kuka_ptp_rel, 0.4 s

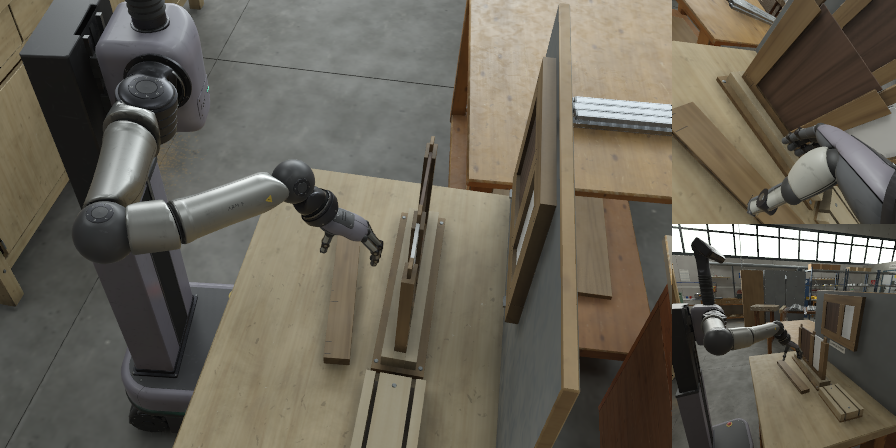R joints 79 94 97 128 -113 -59 42, 427 -285 1003, -4 2 -100, 100 0 -4, 76, tips 12 -5 105, 18 84 105, 4 83 105, -10 84 102. Torso joints 827. Base. Camera 472 -1095 1969, -6 67 -74, 100 8 -1

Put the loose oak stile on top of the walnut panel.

PTP_REL {A1 -1.07, A2 0.11, A3 -2.20, A4 -0.50, A5 -1.95, A6 1.28, A7 0.47}
